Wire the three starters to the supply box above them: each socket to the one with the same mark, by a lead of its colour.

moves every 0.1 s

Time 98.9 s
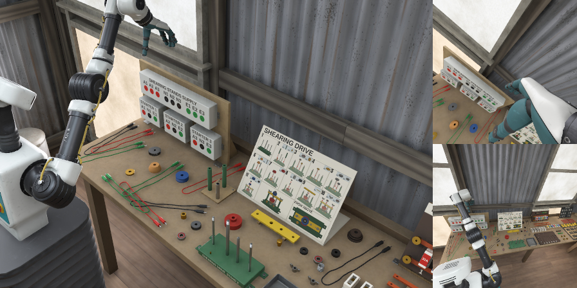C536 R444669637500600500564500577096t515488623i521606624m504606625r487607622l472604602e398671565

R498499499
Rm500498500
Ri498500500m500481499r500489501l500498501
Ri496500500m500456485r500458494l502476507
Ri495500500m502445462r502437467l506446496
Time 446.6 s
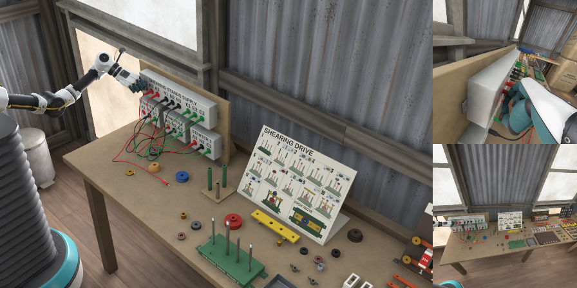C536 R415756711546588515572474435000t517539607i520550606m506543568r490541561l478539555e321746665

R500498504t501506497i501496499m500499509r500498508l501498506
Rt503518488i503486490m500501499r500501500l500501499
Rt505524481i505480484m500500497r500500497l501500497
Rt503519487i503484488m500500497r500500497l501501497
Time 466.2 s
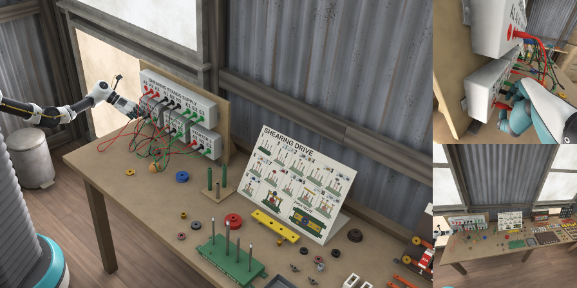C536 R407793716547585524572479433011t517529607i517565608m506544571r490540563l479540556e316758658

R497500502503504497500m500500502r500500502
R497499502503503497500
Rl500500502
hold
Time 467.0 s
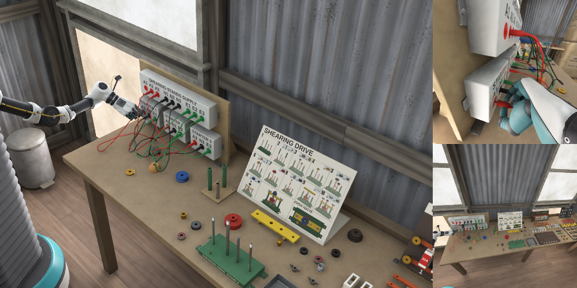C536 R407794717551582525568479430004t517534606i518560608m506544574r490540566l478539559e315758659

Ri500495500
R499498499t500501500i500495500
Rt500498500i500499500
Rt501501498i501497498m500500499r500500499l501500499
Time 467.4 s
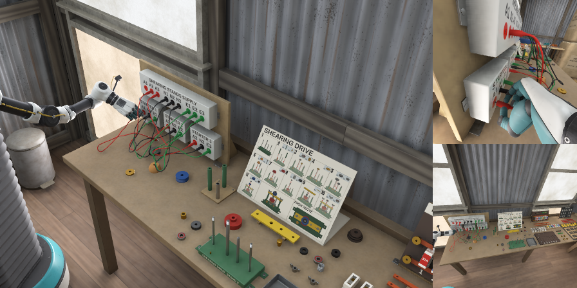C536 R407794717551582525568479430003t517533607i518558608m506544574r490540566l478539559e315758659

Rt501506496i502494495m500500497r500500497l501500497
Rt501509495i502491494
Rt500507496i501492495m500500497r500500497
Rt500508497i501492496m500500497r500500497l500500498
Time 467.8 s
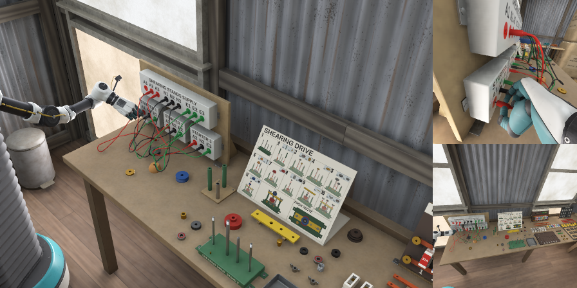C536 R407794717551582525568479430001t518534605i519557607m506544570r490540562l479540556e315758659

Rt500504498i501494498m500500497l501501498
Rt500503499i501495499m500500497r500500497l501501498
Rm500500497r500500497l500501498
Rt500504499m500500497l500500498
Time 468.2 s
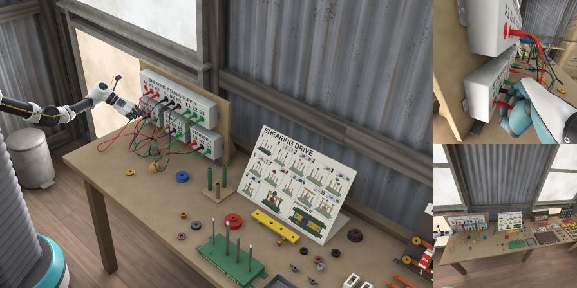C536 R407794717551582525568479430001t518534606i519557608m506544566r490540559l479541553e315758659

Rt500505498i501494497m500500497r500501498l500500498
R500498500t501509495i502490494m500501498l500501499
R501497501t501512494i502488493l500501499
R501497502t501513493i502486492m500501499r499501499
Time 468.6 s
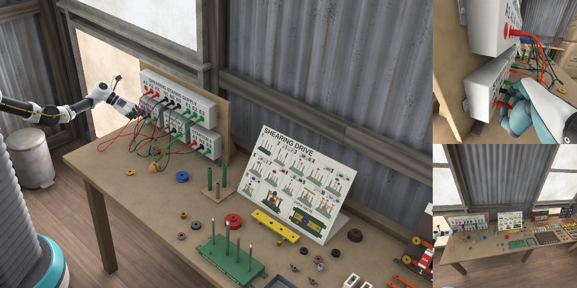C536 R407794717551582525568479430001t517535606i519557608m506545564r491541557l479541552e315757660

R501497503t502517491i502483489
R501498504t503519489i503481487r499501499l500500499
R501498505t504521487i504479485r500501499
R501497506t505523485i505477482
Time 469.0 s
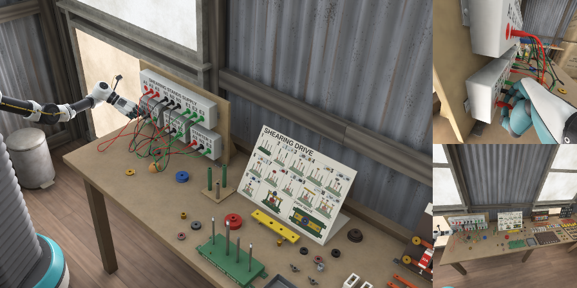C536 R408794718551582525568479429001t515535606i518557609m506545563r490542556l478541551e315756661

R502498507t506525483i506475480
R502498508
R502498508
R501497507t506525482
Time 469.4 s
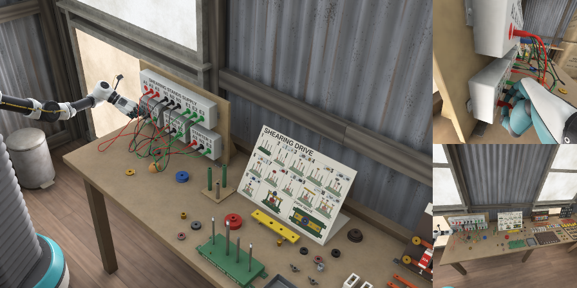C536 R408794718551582524567479429000t516536605i518558609m506545563r490542556l478541551e315754663

hold
hold
R499498503t505523484i506475481m500500499
R498498499t505520488i505478485r500501499
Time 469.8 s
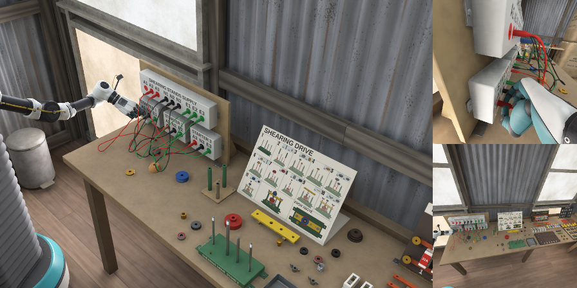C536 R408794718552582525568479429000t516536606i518558609m506545563r490543556l478541551e315754663

R498498498t504517490i504480487
R497498499500500500500t504516491i504481488
Rt503511493i503487491m500499503r500499502l500499501
R497498499t502502498i500497496m500498507r500498506l501498506
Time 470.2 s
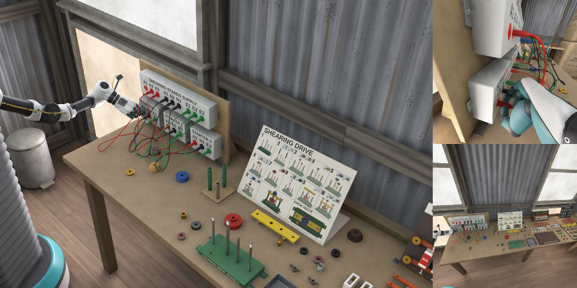C536 R408794718551582525568479429000t516536606i518558609m506544564r490542557l478541551e315755662

R491497492t502495500i500505498m500500508r500499506l501498505
R483494484t501494502i499506499m500500508r500498508
R478490475502502502500t500494502r500499505l500500502
R479485471505503503500t500498500m500499503r500499503l500500502
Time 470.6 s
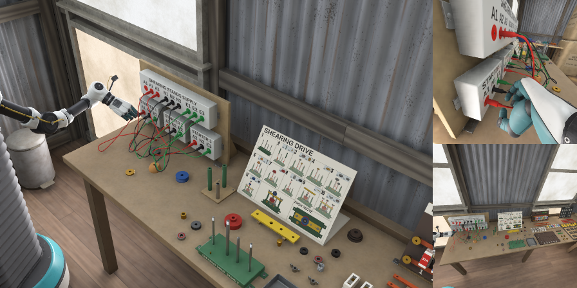C536 R402792712550582526567482428009t517530607i518564608m506544573r490540565l479539557e314763654

R481481468509506506500m500500502r500500501
R483480467512508508500i500499500l500500502
R487484467513510508500
R492492468512511507500
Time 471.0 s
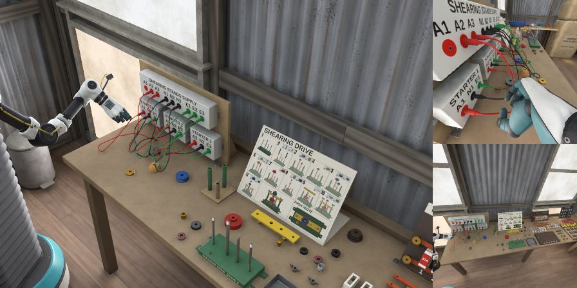C536 R396786699546582534560500420008t518531606i518563608m506544574r490540566l478539559e316768639

R498500470511513506500
R503506471511514505500
R505509473510514505500
R505508474510513504500
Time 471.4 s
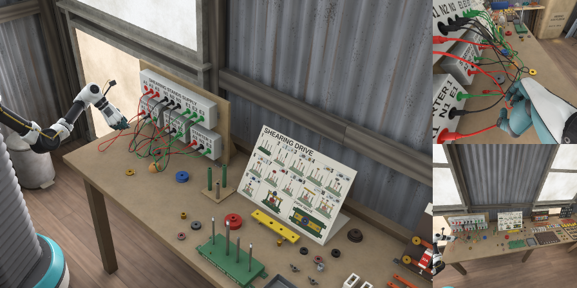C536 R397789688547580538543517411008t518531606i518563608m506544574r490540566l478539559e322768628

R504505479508510503500
R502503485505507502500
R500501493503504501500
R499500498
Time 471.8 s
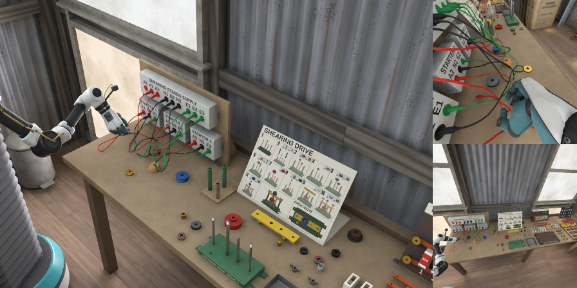C536 R398791683548578539534524409008t518531606i518563608m506544574r490540566l478539559e325766621

hold
hold
hold
R500505499498501501500
R501512499497501503500
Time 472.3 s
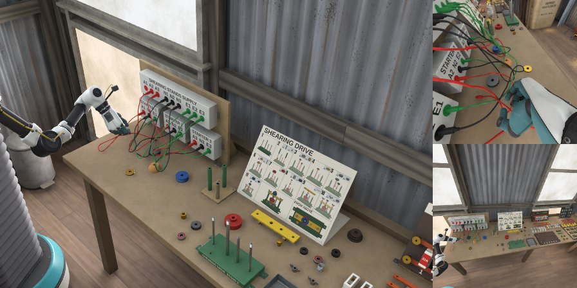C536 R398791683548579538534523409008t518531606i518563608m506544574r490540566l478539559e325766621

R501516499496502503500
R500515499497501502500
R499512500
R499509500
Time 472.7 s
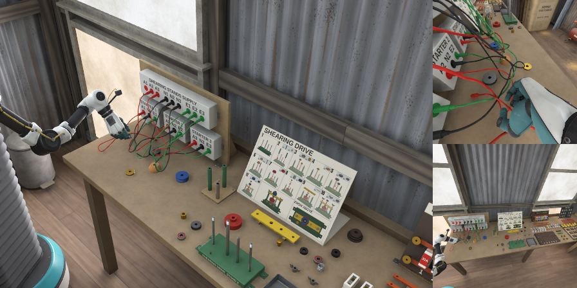C536 R399797682546582534532521408008t518531606i518563608m506544574r490540566l478539559e323767624

R499505499
hold
hold
Rt500505500i501495500
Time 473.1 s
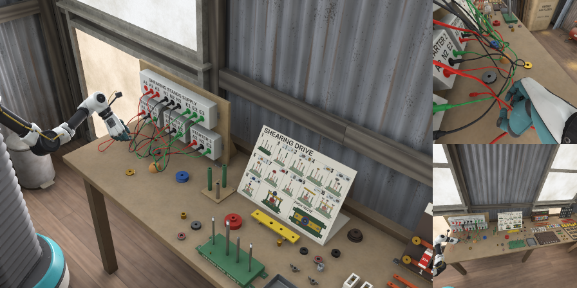C536 R399800682546582534532521408008t518531606i518563608m506544574r490540566l478539559e323768624

hold
Ri501495500
Ri500495500
Rt500501500i500495500
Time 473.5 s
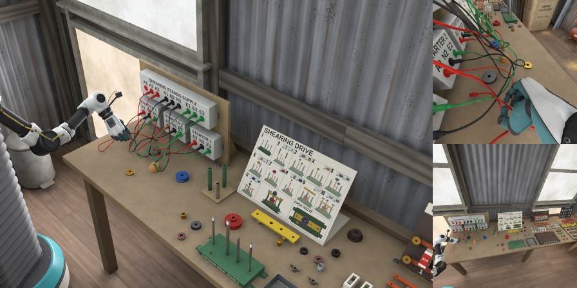C536 R399800682546582534532521408000t518536606i519557608m506544574r490540566l478539559e323768624

Rt500501500i500495500
Rt500502500i501495499
Rt500503500i501495499
Rt500504500i501495499
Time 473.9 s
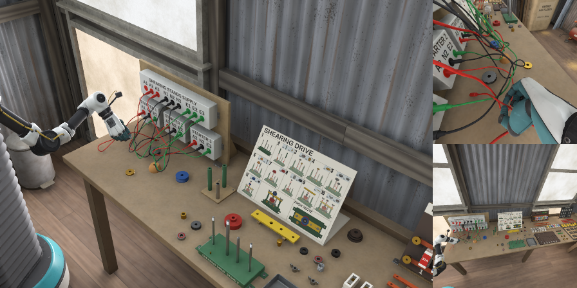C536 R399800682546582534532521408000t517537607i519553608m506544574r490540566l478539559e323768624

Rt500504500i501495498
Rt500502499i500497498
Rt501506496i501493495m500500498r500500498l501500499
Rt501510494i502490493m500500497r500500497l501500497
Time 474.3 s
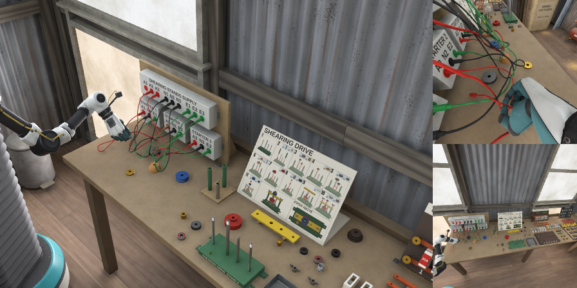C536 R399800682546582534532521408000t517537607i519552609m506544574r490540566l478539559e323768624

Rt501511494i502489493m500500497
Rm500500497r500500497
Rm500500497r500500497l500500498
Rm500500497l501501498
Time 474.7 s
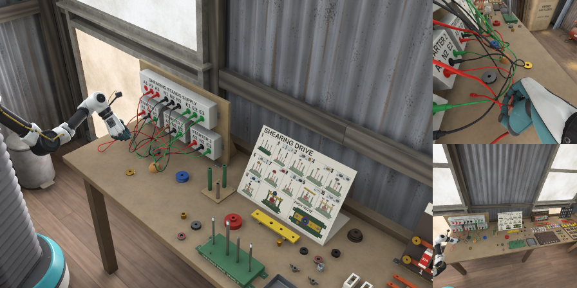C536 R399800682546582534532521408000t518538606i520551608m506544570r490540561l479539556e323768624

Rm500500497r500500497l501501498
Rm500500497l500501498
Rm500500497r500501497l500500498
R495495500499499499500m500500497l500500498
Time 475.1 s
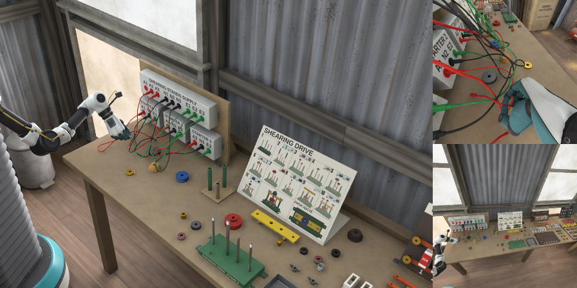C536 R399800682546582534532521408000t518538606i520551608m507544566r491540558l479540553e323768624

R488490500498497498500m500500497l500501498
R482485500498494497500m500501498r499501499
R478482499498493496500
R478481499498492496500m500501499r499501499
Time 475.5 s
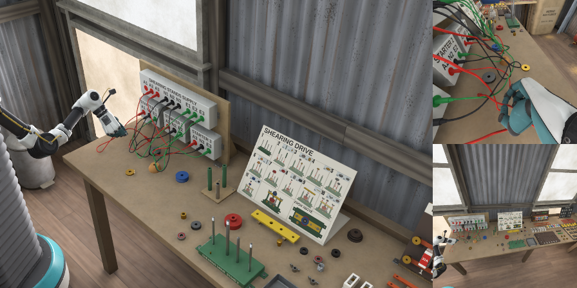C536 R393795682547581535539517409000t518538606i520551608m507545563r490541557l479541551e321769621

R478481499498492496500r500501499
R478480500498492496500
R476480500498492496500r500501499
R475479499498491496500
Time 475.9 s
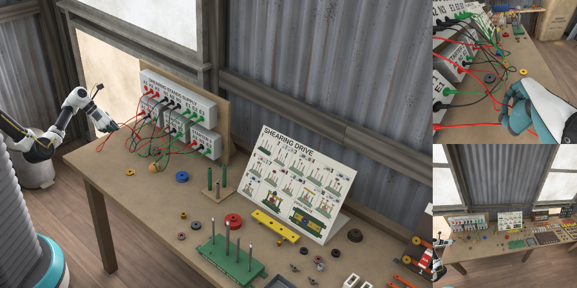C536 R384788682547579538550512414000t518538606i520551608m507545563r490542556l478541551e317772617

R474477499498490495500
R473476498498489495500
R472476499499489495500
R476478498499490496500
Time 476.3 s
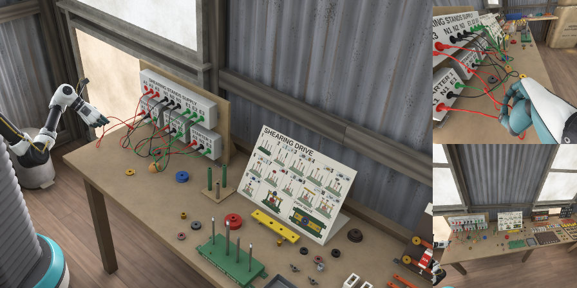C536 R374779682546577544563506422000t518538606i520551608m507545563r490543556l478541551e313775612

R480482499499492497500
R487488500499494498500
R493494500
hold
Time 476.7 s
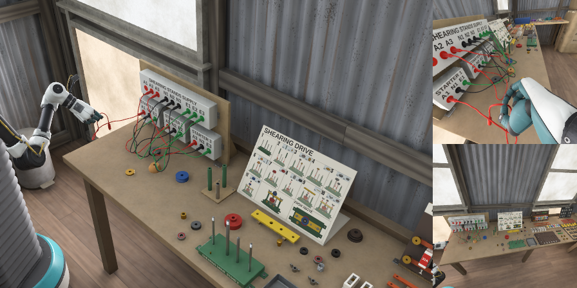C536 R368774681544576547569504428000t518538606i520551608m507545563r490543556l478541551e310776611

hold
hold
hold
R499499501
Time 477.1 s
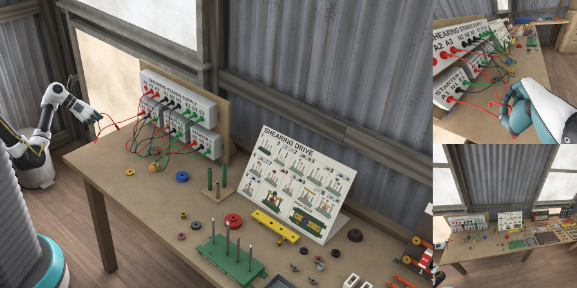C536 R368774681544576547569504428000t518538606i520551608m507545563r490543556l478541551e310776610

R498499502
R498499502
hold
hold
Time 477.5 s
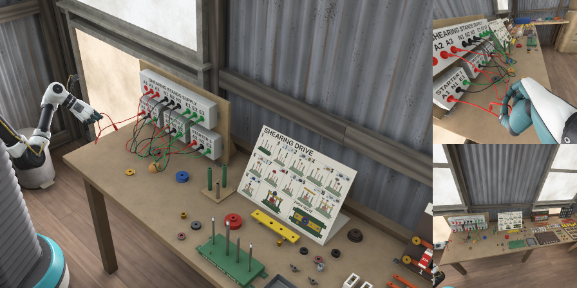C536 R368774682545576547569504428000t518538606i520551608m507545563r490543556l478541551e309776611

hold
hold
hold
hold
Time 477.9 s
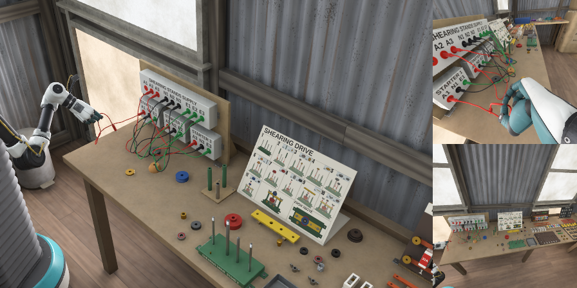C536 R368774682544576547569504428000t518538606i520551608m507545563r490543556l478541551e310776611

hold
hold
hold
hold
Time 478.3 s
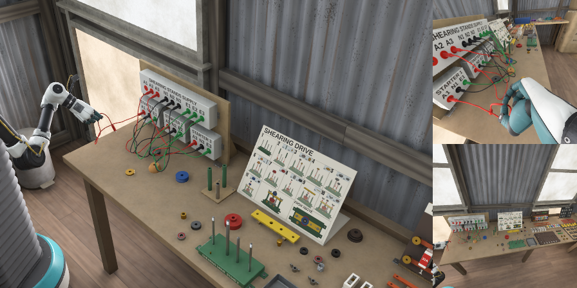C536 R368774682544576547569504428000t518538606i520551608m507545563r490543556l478541551e310776611

hold
hold
hold
R503504494499504499500
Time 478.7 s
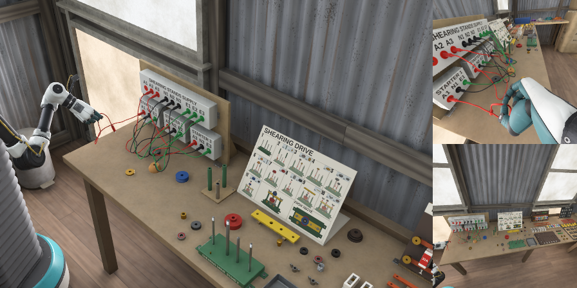C536 R368774681545576546569504428000t518538606i520551608m507545563r490543556l478541551e310776611

R506510486499508498500
R508517479499512498500
R507520477499513498500
R501522478498511499500
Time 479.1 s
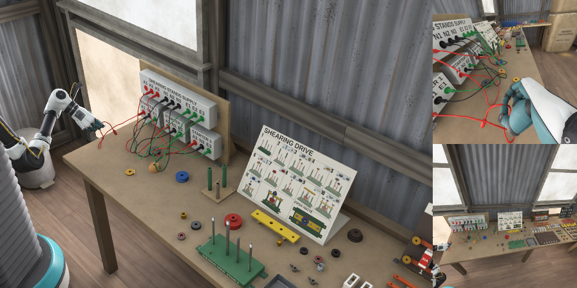C536 R372782673553576537557501418000t518538606i520551608m507545563r490543556l478541551e310776607

R492522480498507500500
R483523483498503502500
R478522485498501503500
R476522486498500503500
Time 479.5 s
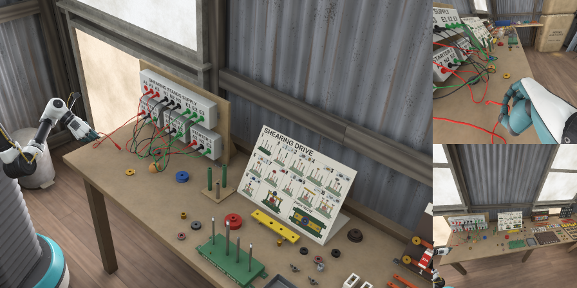C536 R365791665553578533553500415000t518538606i520551608m507545563r490543556l478541551e303778601

R476523487498500503500
R479523489498500504500
R481523490497499504500
R482524491497498505500
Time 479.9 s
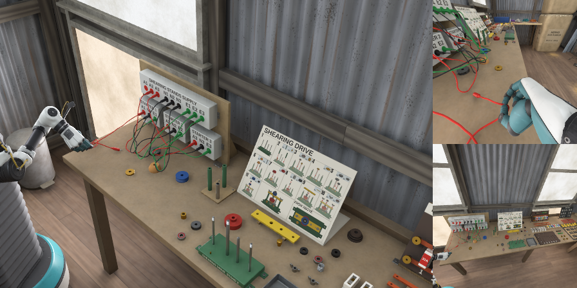C536 R357801660548582530554500416000t518538606i520551608m507545563r490543556l478541551e293780596

R484524493496498505500
R486521494496498505500
R488517495497499505500
R492510497
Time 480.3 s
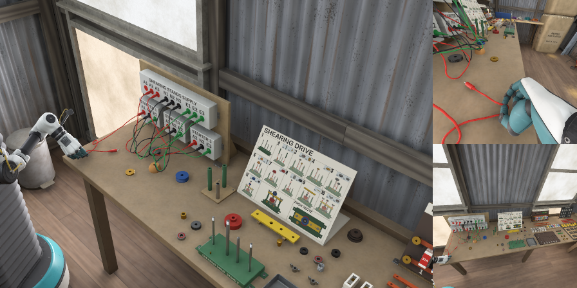C536 R352809658543586528555500417000t518538606i520551608m507545563r490543556l478541551e287781593

hold
hold
hold
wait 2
Rt500506496i500495495m500499503r500499502l500499501
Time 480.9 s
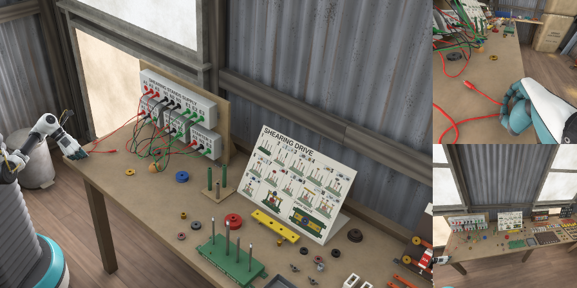C536 R351811658542587528555500417000t518538606i520551608m507545563r490543556l478541551e286781593

Rt500499499i499504499m500498507r500498506l501499505
Rt499494500i498510500m500499507r500497507l501497506
Rt500493501i499511501r500499507l500499506
Rt500493501i499509501m500500502
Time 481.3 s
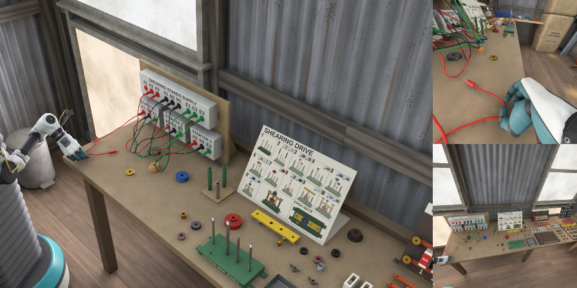C536 R351811658542587528555500417005t517532606i518561608m507544570r490540564l479539557e286781593

Rt500498500i500503500m500500502r500500502l500500503
Rm500500504r500500502
R500497501t500498500i500502500
R504490503500502499500
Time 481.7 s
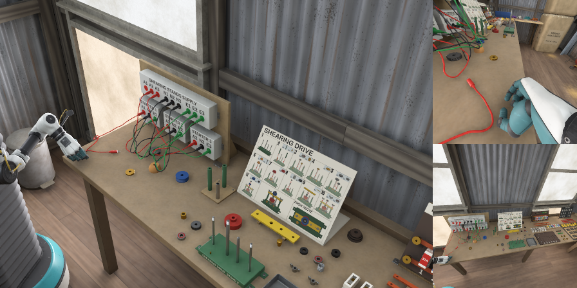C536 R351810658542587528555500417008t517531606i518564608m507543573r490540566l479539560e287781593

R510482506501504499500
R520484510500507499500
R529491513500509500500
R534500515499510501500
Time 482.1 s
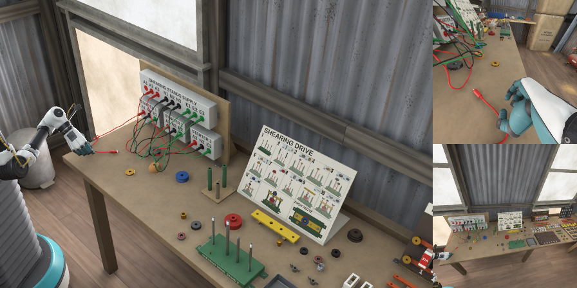C536 R361805661545586523546500411011t518529606i518565608m507544574r490540566l479539560e296780600

R534504515499510502500
R528505512499508502500
R520503509500506501500
R510501504
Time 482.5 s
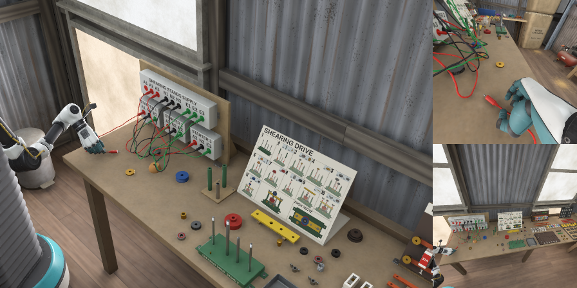C536 R372808666545587518536500407011t518529606i518565608m507544574r490540566l479539560e305778610

R503499502500501500500
hold
R499498500
hold
R503500501500502500500
